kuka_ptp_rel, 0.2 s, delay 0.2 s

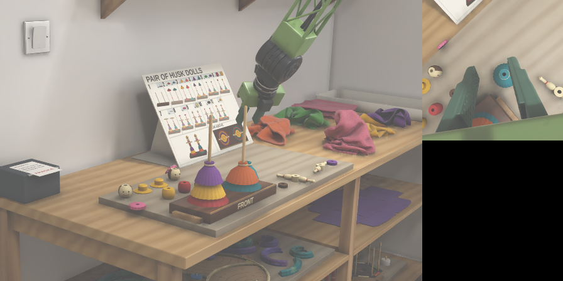R joints 3 58 88 -95 16 116, 1094 -122 981, 54 -30 -79, -49 -87 -1, 40. Torso joints 816. Camera 95 1469 1389, 56 -80 -24, -81 -58 3

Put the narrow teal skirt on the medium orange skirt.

PTP_REL {A1 0.20, A2 1.94, A3 -0.86, A4 -2.18, A5 -0.13, A6 2.12}
